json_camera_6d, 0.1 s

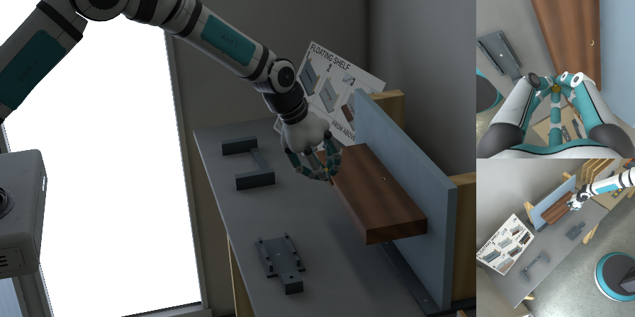R 185 25 1542, 46 75 48, 46 27 -85, 13, tips 0 -13 146, 13 -4 146, 9 13 146, -9 12 146, -13 -4 146. Base. Camera 1002, -9 -88 -46
{"arm": {"position": [0.185, 0.025, 1.542], "rotation": [0.762, -0.610, 0.219, 0.457, 0.267, -0.848], "gripper": 0.013, "thumb": [0.000, -0.013, 0.146], "index": [0.013, -0.004, 0.146], "middle": [0.009, 0.013, 0.146], "ring": [-0.009, 0.012, 0.146], "little": [-0.013, -0.004, 0.146]}, "base": [0.000, 0.000, 0.000]}

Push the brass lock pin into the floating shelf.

{"arm": {"position": [0.227, 0.014, 1.558], "rotation": [0.760, -0.613, 0.217, 0.456, 0.265, -0.849], "gripper": 0.000, "thumb": [0.000, -0.004, 0.141], "index": [0.003, 0.000, 0.140], "middle": [0.001, 0.002, 0.139], "ring": [-0.001, 0.002, 0.139], "little": [-0.002, 0.000, 0.139]}, "base": [0.000, 0.000, 0.000]}
